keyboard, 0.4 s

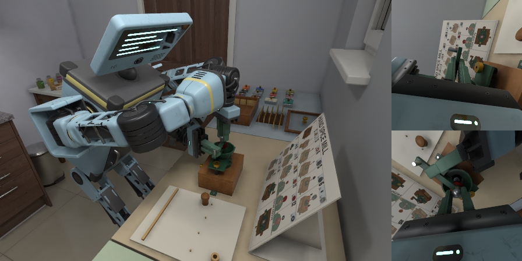R 87 387 672, 1 100 1, -50 0 87, 23. L 59 413 612, 70 0 -72, 0 100 0, 8. Base. Camera 577, -1 48 88, 100 3 0

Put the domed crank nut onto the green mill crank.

R> d2 w1 x10 L> x8
